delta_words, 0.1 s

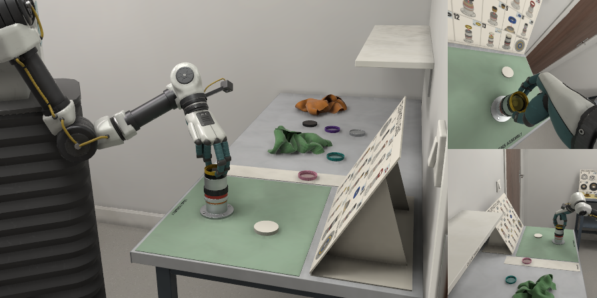R -37 483 1192, 1 100 1, 47 0 -88, 46, tips 14 15 124, 24 76 125, 6 76 125, -10 42 56, -22 42 51. Base. Camera 604, -1 34 94, 100 3 0

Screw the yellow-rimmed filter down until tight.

R away 1 cw 18 tipleft 1 close 15t502514498i499492499m500492498r500500500l500500500 B500500500
